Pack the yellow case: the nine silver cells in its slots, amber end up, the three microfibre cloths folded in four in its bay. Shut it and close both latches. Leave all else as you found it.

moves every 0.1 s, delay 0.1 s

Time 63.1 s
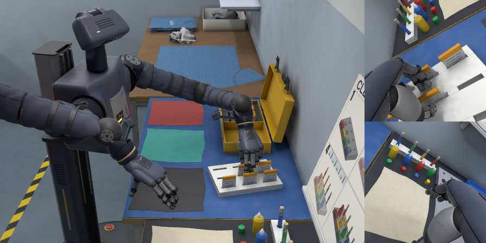C529 R478681483500600500596500473096t515488623i521606624m504606625r487607622l472604602e379608491 L555719570500600500478500597023t515473624i524435626m507435625r490460566l479461560e523691665

Lt500497500i500506500m500505500
Lt500497500i500506500m500505500
Lt500497500i500506500m500505500
Lt500497500i500506500m500505500
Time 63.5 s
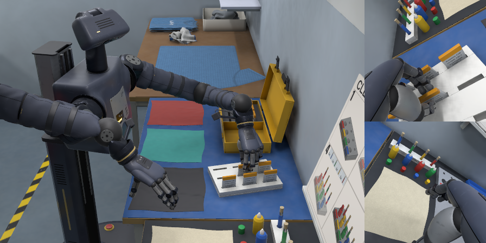C529 R478681483500600500596500473096t515488623i521606624m504606625r487607622l472604602e379608491 L555719570500600500478500597013t515469624i524442626m507441625r490460566l479461560e523691665

Lt500496500i500506500m500505500
Li500506499m500505500
Lt500496500m500505500
Lt500498499i499503499m500501499
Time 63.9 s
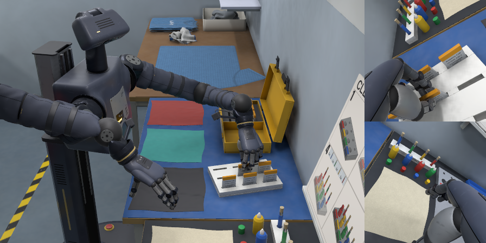C529 R478681483500600500596500473096t515488623i521606624m504606625r487607622l472604602e379608491 L555719570500600500478500597005t515467624i525447626m507446626r490460566l479461560e523691665

Lt500493498i498504499m499502498r500499499l500499498
Lt501488496i498506498m499504497r500500497l501500497
Lt501487496
Li498507497m500506498r500500497l501500497
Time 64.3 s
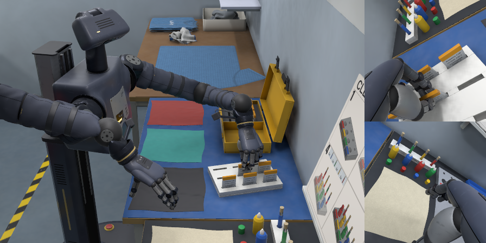C529 R478681483500600500596500473096t515488623i521606624m504606625r487607622l472604602e379608491 L555719570500600500478500597003t515465624i524448626m506447625r490460563l479461557e523691665

Lr500500497
Ll500500497
Lr500500497l500500498
hold
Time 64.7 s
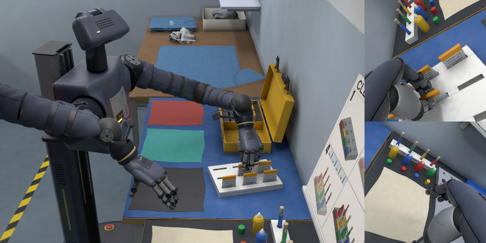C529 R478681483500600500596500473096t515488623i521606624m504606625r487607622l472604602e379608491 L555719570500600499478500597003t515465624i524448625m506447625r491460560l479461554e523691665

L500499500m499504497r499499497l500499498
L500492500
L500484500
L500475500r500499499l500499499
L499469501
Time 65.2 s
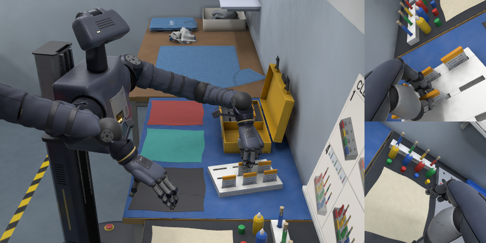C529 R479681483500600500596500473096t515488623i521606624m504606625r487607622l472604602e379608491 L556713570500600499478501597003t515465624i524448625m506447624r490459557l479460552e524689664

L500462501e508479498
L500460504500499500500m500505498r500499499l500499499e508476499
L501466517500495500500
L502476530500490500500
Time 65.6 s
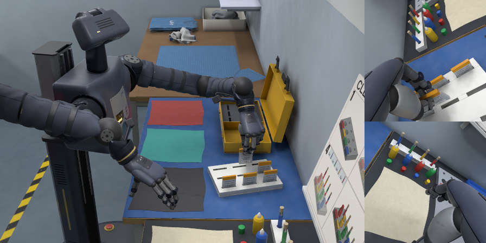C529 R478681483500600500596500473096t515488623i521606624m504606625r487607622l472604602e379608491 L556698571500600499476501597003t515465624i524448625m506447625r490458557l478459551e527680666

L503488540500487500500
L503497543500486501500
L503502544500485501500
L503501544501485500500
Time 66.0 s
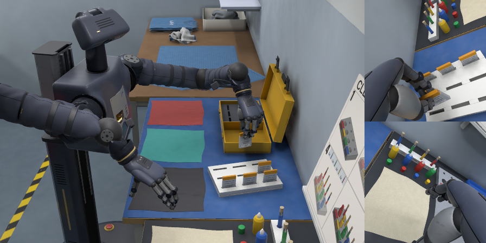C529 R478681483500600500596500473096t515488623i521606624m504606625r487607622l472604602e379608491 L557694588500600499458501591003t515465624i524448625m506447625r490458556l478458551e523680681

L502501544501485500500
L503501544500485500500
L503501544500485500500
L503501544500485500500
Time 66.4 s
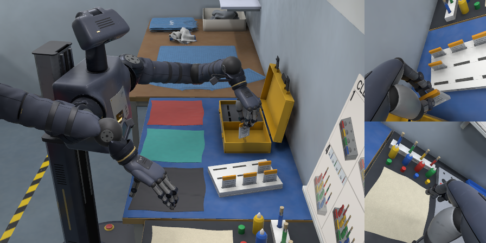C529 R478681483500600500596500473096t515488623i521606624m504606625r487607622l472604602e379608491 L560694607501600499438501579003t515465624i524448625m506447625r490458556l478458551e515679696

L503501544501485501500
L503501544501485501500
L503500543500486500500
L503501544500486500500
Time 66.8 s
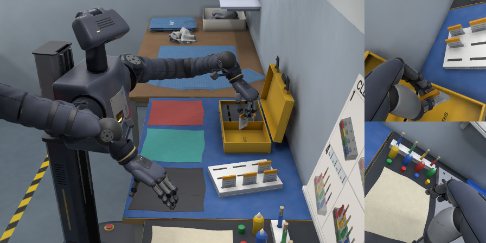C529 R479681483500600500596500473096t515488623i521606624m504606625r487607622l472604602e379608491 L562695626500600500422500563003t515465624i524448625m506447625r490458556l478458551e506677709

L503501544500485500500
L503501544501485500500
L503501543501485500500e475483521
L503501543500485500500e474481520
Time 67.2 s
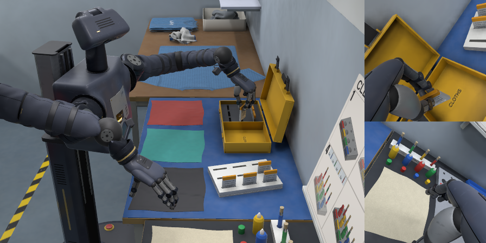C529 R478681483500600500596500473096t515488623i521606624m504606625r487607622l472604602e379608491 L564695645500600500410501544003t515465624i524448625m506447625r490458556l478458551e495671719

L503500544500485500500e475484517
L502501544500485500500
L503501544500485500500
L503501544501485500500
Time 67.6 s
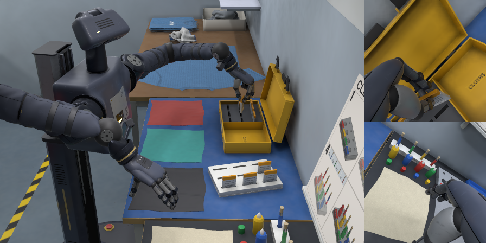C529 R478681483500600500596500473096t515488623i521606624m504606625r487607622l472604602e379609491 L566696664500600499403500523003t515465624i524448625m506447625r490458556l478458551e484664726

L503505543501486500500
L502511539500487500500
L501520526500491500500
L501527512
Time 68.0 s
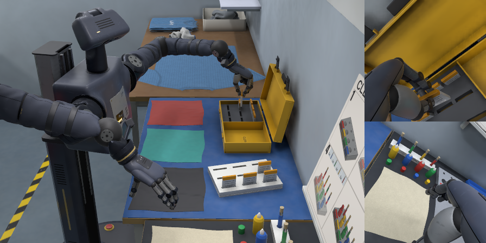C529 R478681483500600500596500473096t515488623i521606624m504606625r487607622l472604602e379609491 L568701682500600500400500502003t515465624i524448625m506447625r490458556l478458551e477660730

L501526503501499500500
L500519500
L499510499
hold
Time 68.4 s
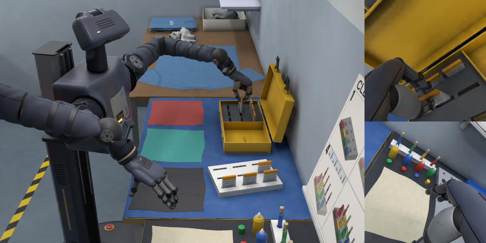C529 R479681483500600500596500473096t515488623i521606624m504606625r487607622l472604602e379609491 L568709683500600501400500501003t515465624i524448625m506447625r490458556l478458551e477660730

hold
hold
L501500500499499500500
L501501500500497500500
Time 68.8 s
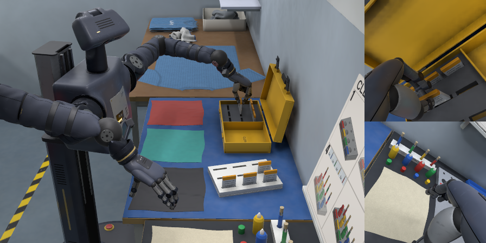C529 R478681483500600500596500473096t515488623i521606624m504606625r487607622l472604602e379609491 L568709683500600500400500501003t515465624i524448625m506447625r490458556l478458551e477660730

L502503499500496499500
L501504498500497499500
L500505499
L500505500t502487496m500504498r500499499
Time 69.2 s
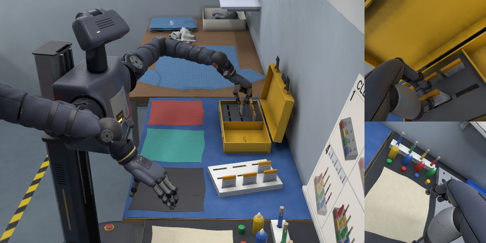C529 R479681483500600500596500473096t515488623i521606624m504606625r487607622l472604602e379609491 L568711683501600500400501497003t515465624i524448625m506447625r490458556l478458551e477661729

L500506501
L500506501
L500505500
L500505500
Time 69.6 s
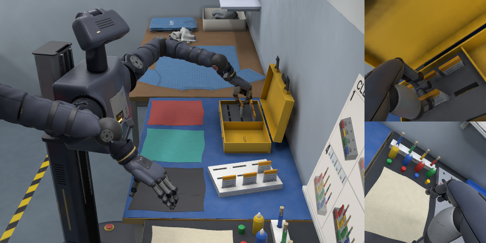C529 R478681483500600500596500473096t515488623i521606624m504606625r487607622l472604602e379609491 L568714683501600500400501497003t515465624i524448626m506446625r490457556l478458551e477661729

L500505500
L500505500
L500505500
L500505500
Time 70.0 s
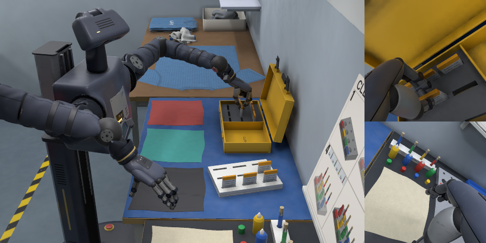C529 R478681483500600500596500473096t515488623i521606624m504606625r487607622l472604602e379609491 L568716683501600500400501497003t515465624i524448626m506446625r490457556l478458551e478661729

L500505500
L500505500
L500505500
hold
